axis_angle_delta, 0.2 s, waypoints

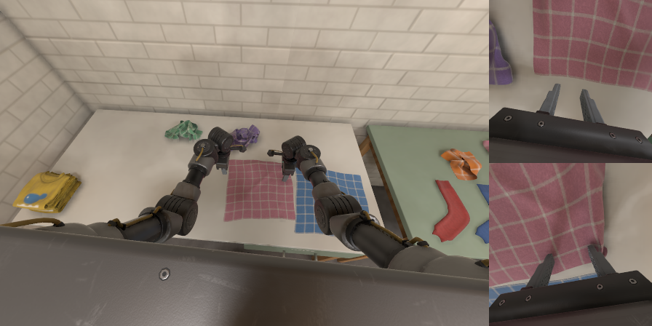R 582 -143 818, 0 0 -100, 100 2 0, 65. L 555 142 862, 0 1 -100, -100 -2 0, 39. Base. Head 6 57. Camera 120 7 1597, 54 5 -84, 10 -99 0

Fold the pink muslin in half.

right position: -0.2 -0.1 1.7; rotation: 0.01 0.00 1.00 3.6; gripper: 6.2
left position: -1.0 -0.4 -0.4; rotation: -0.15 -0.01 0.99 3.3; gripper: 4.1
base: 0.0 0.0 0.0
head: 0.1 0.0
